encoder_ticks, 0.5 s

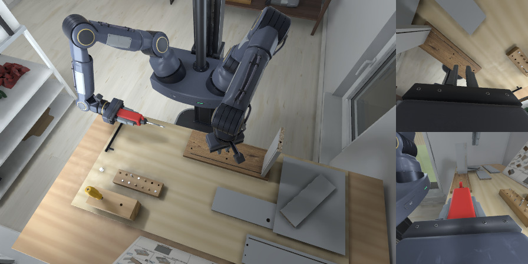R joints 17 46 -21 103 56 89 19, 401 -180 136, -1 98 -19, 100 1 2, 42. L joints -5 27 -2 78 -18 82 44, 494 243 262, -11 -1 -99, 58 -81 -5, 18. Torso joints 559. Base. Camera 856 280 988, -48 -17 -86, -30 95 -2
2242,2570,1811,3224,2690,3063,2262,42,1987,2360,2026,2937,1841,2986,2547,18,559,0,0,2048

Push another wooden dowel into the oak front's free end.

2242,2570,1812,3224,2690,3064,2262,32,1984,2410,2075,2917,1812,2975,2357,18,560,0,0,2048
